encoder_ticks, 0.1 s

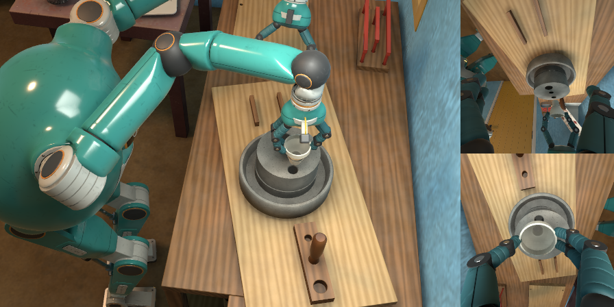R joints 152 -17 113 82 74 102 -29, 552 -140 1035, 0 0 -100, -100 8 0, 52, tips 0 -35 145, 12 34 147, -12 35 147. L joints 117 59 -60 75 -59 97 29, 549 106 1047, -17 -44 -88, 93 -36 0, 126, tips 0 87 138, 12 -85 140, -12 -85 140. Torso joints 383. Base. Camera 361 -799 1960, 3 57 -82, 100 -7 -1
3777,1850,3336,2982,2889,3208,1723,52,0,-35,145,12,34,147,-12,35,147,3383,2718,1362,2896,1376,3153,2382,126,0,87,138,12,-85,140,-12,-85,140,383,0,0,2048

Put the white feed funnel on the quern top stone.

3798,1805,3358,2966,2907,3218,1789,37,0,-24,143,12,26,146,-12,26,146,3382,2718,1362,2897,1376,3153,2382,126,0,87,138,12,-85,140,-12,-86,140,383,0,0,2048
